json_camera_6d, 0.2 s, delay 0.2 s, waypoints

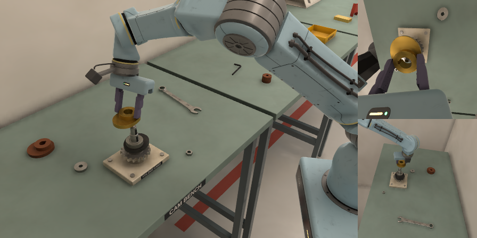R -146 -28 841, -16 94 30, -89 -27 38, 45. Camera 639, 0 -82 -58
{"arm": {"position": [-0.146, -0.028, 0.841], "rotation": [-0.434, 0.209, -0.876, -0.887, -0.269, 0.376], "gripper": 0.045}}

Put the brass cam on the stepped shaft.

{"arm": {"position": [-0.136, 0.006, 0.871], "rotation": [-0.436, 0.207, -0.876, -0.886, -0.267, 0.378], "gripper": 0.036}}
